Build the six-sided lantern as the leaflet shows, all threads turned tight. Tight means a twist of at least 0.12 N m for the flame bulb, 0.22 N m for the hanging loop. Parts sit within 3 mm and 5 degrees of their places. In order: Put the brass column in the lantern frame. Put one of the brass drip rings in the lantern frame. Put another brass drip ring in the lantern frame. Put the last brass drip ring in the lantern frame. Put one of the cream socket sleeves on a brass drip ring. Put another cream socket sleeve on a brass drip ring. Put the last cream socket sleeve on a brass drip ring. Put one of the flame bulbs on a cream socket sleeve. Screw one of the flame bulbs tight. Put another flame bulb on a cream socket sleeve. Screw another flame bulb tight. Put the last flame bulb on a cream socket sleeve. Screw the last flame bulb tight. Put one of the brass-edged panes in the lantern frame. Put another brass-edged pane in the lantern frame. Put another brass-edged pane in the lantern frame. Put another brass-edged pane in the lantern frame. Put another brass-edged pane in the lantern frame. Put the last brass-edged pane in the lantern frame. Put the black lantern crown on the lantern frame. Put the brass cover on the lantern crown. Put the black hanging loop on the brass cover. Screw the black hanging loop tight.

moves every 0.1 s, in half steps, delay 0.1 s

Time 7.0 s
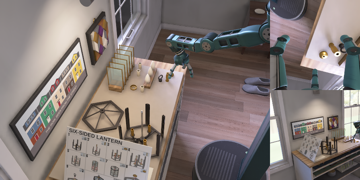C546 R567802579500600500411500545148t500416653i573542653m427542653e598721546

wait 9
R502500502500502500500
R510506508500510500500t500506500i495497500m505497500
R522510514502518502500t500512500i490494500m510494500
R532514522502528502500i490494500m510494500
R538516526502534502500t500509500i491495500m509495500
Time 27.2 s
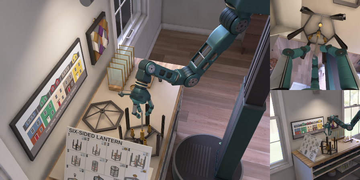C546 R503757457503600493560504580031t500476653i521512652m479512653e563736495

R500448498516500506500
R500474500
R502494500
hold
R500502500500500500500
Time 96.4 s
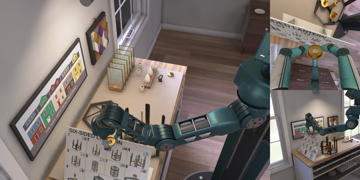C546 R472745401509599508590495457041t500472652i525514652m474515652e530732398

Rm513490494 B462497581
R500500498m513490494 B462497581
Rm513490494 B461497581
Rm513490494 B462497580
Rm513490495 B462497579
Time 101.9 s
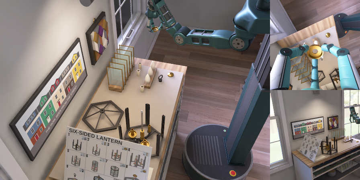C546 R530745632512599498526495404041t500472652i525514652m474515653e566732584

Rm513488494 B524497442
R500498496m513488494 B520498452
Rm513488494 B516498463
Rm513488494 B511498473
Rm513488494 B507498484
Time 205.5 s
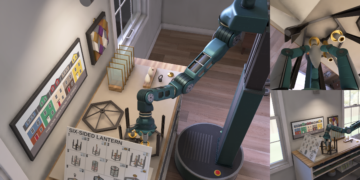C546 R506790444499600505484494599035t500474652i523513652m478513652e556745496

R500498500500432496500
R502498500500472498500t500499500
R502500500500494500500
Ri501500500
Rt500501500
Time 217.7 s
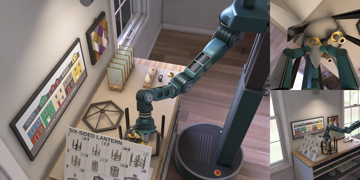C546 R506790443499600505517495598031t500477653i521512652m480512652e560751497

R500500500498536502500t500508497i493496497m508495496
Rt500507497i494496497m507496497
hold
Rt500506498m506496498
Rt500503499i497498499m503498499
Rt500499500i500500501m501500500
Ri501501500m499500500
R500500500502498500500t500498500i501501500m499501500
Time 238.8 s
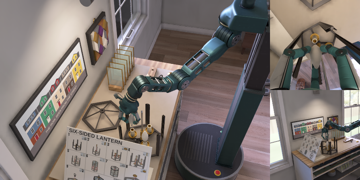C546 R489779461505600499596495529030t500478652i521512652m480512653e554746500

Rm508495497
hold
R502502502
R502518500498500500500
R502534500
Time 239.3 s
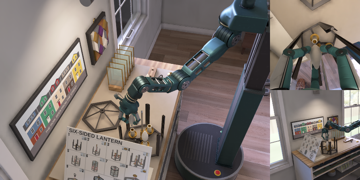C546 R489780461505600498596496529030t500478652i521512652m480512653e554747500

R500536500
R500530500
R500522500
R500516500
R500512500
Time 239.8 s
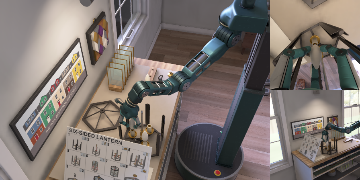C546 R489787461505600498596496529030t500478652i521512652m480512653e556750501

R500508500
hold
R500500500
hold
hold
R500500502502544500500
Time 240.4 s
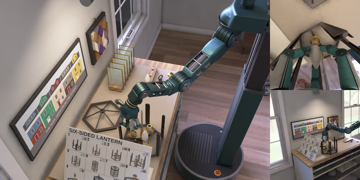C546 R489789461505600498597496526030t500478652i521512652m480512653e556750502

R500500502504590498500t500507498m508494496
R500500502506608498500m509494496
R500500502506600500500t500508497i491495496m510493495
R500500502504562500500t500509497i490495496m511492495
R500500502502524500500t500509496i489494495m512492494
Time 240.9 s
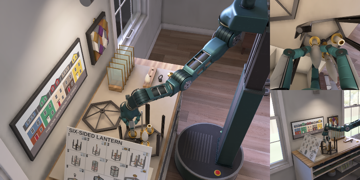C546 R489789461504600497588495453030t500478653i521512652m480512652e554739494

R500500502502504500500t500508497i491495497m510493496
Rt500506497i493496497m508494496
Rt500507497i492496497m509493496
Rt500506498i493496497m507495497
Rt500502499i498499499m503498499
Rt500499500i501500500m499500500
R502500500500498500500t500499500i501501500
R504500500500490498500t500498500i502501500m499501500
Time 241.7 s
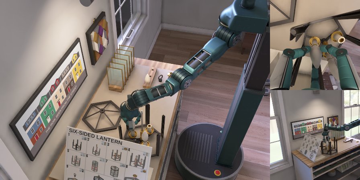C546 R489789461504600498588495452033t500477653i522513652m478513653e554738494

R504500500498456498500
R502500500496418500500i501500500
R500500500494398502500i499499500
R500500502494400502500i498499500
R500500502496436502500
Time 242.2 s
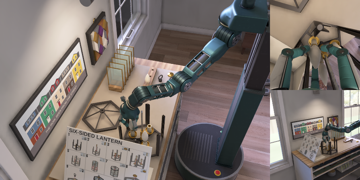C546 R489789461506600499599495510035t500475653i523513652m478513653e556750500

hold
Rt500502499
R500500500500500500500
hold
hold
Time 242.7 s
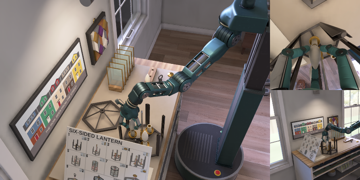C546 R489789461505600499596496529034t500476652i522512652m477513653e556751502

R502498500500502500500i498499501m503498500
Rt500499500i496498500m505497499
R500500500500504500500m505497500
R500500500500510500500t500501500i498499499m502499499
R500500500502544500500t500505498i494497497m506496497
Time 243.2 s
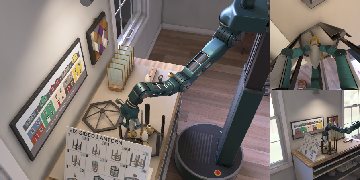C546 R489789461505600498598495521032t500474653i520512653m479512653e556750501

R500502500504580498500t500509497i490494495m510494495
R500500500506600498500t500510496i489494495m512493494
R500500500506598500500t500509497
R498498500504564500500
R498498502502524500500
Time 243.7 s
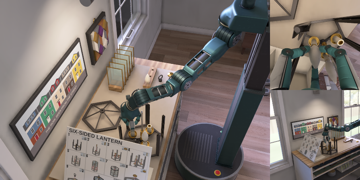C546 R489789461505600498587495451030t500476652i519511652m480512652e554739494

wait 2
Rt500506498i492496497m508495497
R500498500500498500500t500502499i497498499m503498499
Rt500499500i501500500m499500500
R500500502500492500500t500499500i501501500m499501500
R500500500498456500500t500498500i501501500m499501500
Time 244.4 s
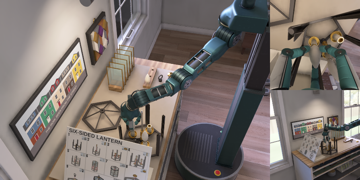C546 R489789461505600498588495452032t500475652i520512653m479512653e554738494

R500500500496416500500t500499500
R500502502494396502500
R500500502494400502500
R498500502496438502500t500501500
R498500500498476500500
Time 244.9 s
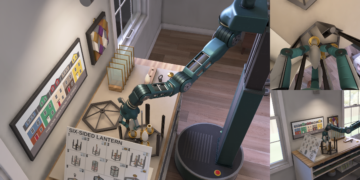C546 R489789461505600499596496527034t500474652i521512653m478513653e556750501

R500500500i501501500m499500500
hold
hold
Rt500499500
hold
R502502500
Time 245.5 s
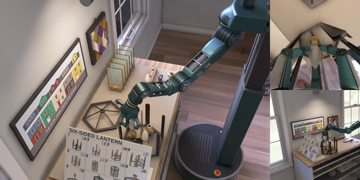C546 R489789461505600499595496529036t500474652i522513653m477513653e556750502

Ri501500500
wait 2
R500498502500502500500t500505500i495497500m505497500
R500498502500504500500i495497500
R500500500t500501500
R500500500500510500500t500502499i498499499m502499499
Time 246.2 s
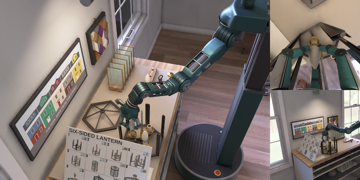C546 R489789461505600498596496528032t500475653i520512653m479512653e556751502

R502502500502544500500t500505498i494497497m507496497
R500502500504580498500t500509497i490494495m510494495
R500500500506600498500t500511496i489493495m513493494
R500500500506598500500
R500500502504562500500
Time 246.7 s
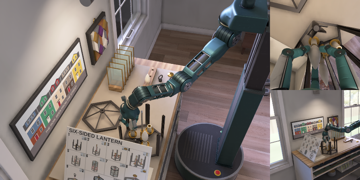C546 R490789461505600498595494469030t500476653i519511652m480512653e555741495

R500498502502524500500
hold
hold
Rt500508497i492495496m509494496
R500500502500498500500t500503499i497498499m503498499
Rt500499500i501500500m499500500
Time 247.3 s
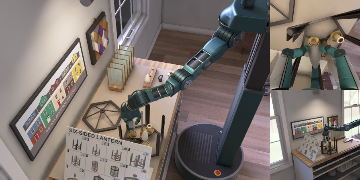C546 R490789461505600498587495452030t500476653i519511653m480512653e554739494

R500500502500492500500t500498500i501501500m499501500
R500500500498456500500t500498500i502501500m499501500
R500500500496416500500
R500500502494396502500
R498500502494400502500
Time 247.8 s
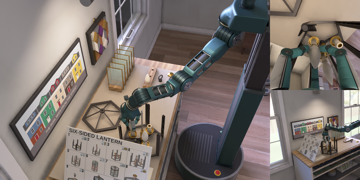C546 R490789461506600499599494491035t500473653i521512653m478513653e556748499

R498500502496436502500i501501500
Rt500501500
hold
hold
R502500500500502500500t500504500i497498500m503498500
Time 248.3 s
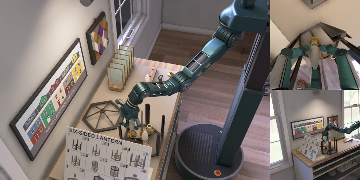C546 R489789461505600498596496529035t500474653i522513653m477513653e556751502

Rt500506500i495497500m505497500
R500500500500504500500t500501500
R500500500500510500500t500503499i499499499m502499499
R502500500502544498500t500506497i495497497m507496496
R502502500506580498500t500510496i491495495m511494495
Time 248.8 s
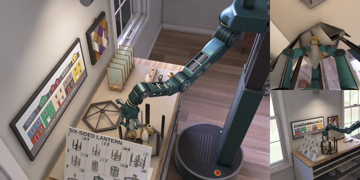C546 R490789461505600498599495514031t500475653i520511653m479512653e556750500

R500500500506600498500t500512495i488493494m513492494
R500498500506598500500
R500498502504564500500
R500498502502524502500
hold
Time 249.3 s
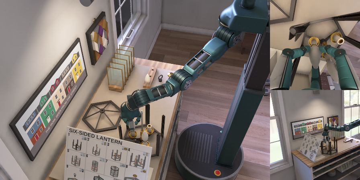C546 R490789461505600498587495452030t500476653i519511652m480512653e554739494

hold
Rt500508497i492495496m509494496
R500498502500498498500t500503499i497498499m503498499
Rt500499500i501500500m499500500
R500500502500492500500t500499500i501501500m499501500
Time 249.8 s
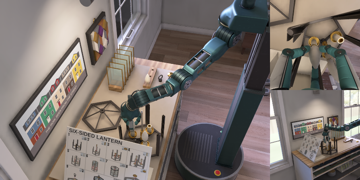C546 R490789461505600498588494452031t500475653i520511653m479512653e554738494

R500500500498456502500t500498500i502501500m499501500
R500500500496418502500
R500500502494398500500
R500500502494400502500
R500500500496436502500
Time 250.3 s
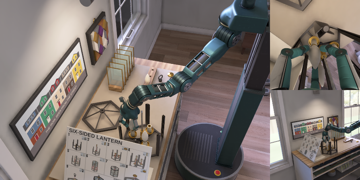C546 R489789461505600498598495519035t500473653i521512653m477513653e556750501

R500500500
R500500500500496500500
Rt500501500i501500500
hold
Rt500504500i497498500m504498500
R500500500500502500500t500506500i495497500m505497500
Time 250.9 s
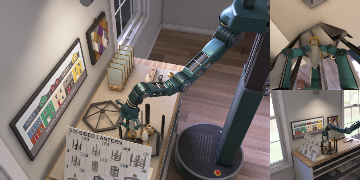C546 R489789461505600498595496529034t500474653i522512653m478513653e556751502

R500500500500504500500t500502500m506497500
Rt500503498i498499499m503498498
R502500500500510500500t500506497i494497497m507496496
R500500500502544498500t500510496i490494495m511494494
R500500500504580498500t500512496i489493494m513493494
